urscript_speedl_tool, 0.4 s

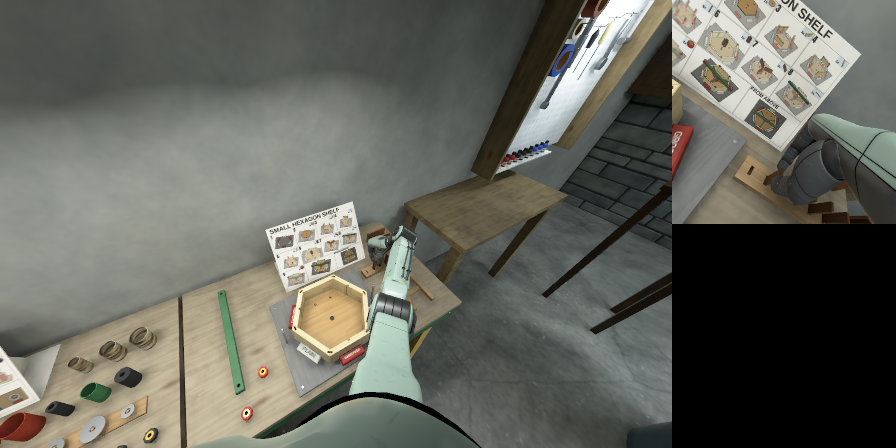R 180 817 658, 3 100 -6, -46 7 88, 3, tips 20 40 149, 21 70 151, 8 53 90, -13 48 80. Base. Head 28 42. Camera 902, 0 67 74, 100 0 0

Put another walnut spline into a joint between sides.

speedl(in_tool([0.000, 0.000, -0.013, 0.00, 0.00, 0.00]), a=5)
rq_move(255)
set_thumb([0.004, 0.031, -0.011])
set_index([0.006, -0.029, -0.011])
set_middle([0.000, -0.001, -0.014])
set_ring([0.000, 0.000, -0.012])
set_base([0.000, 0.000, 0.000])
set_head([0.00, 0.00])
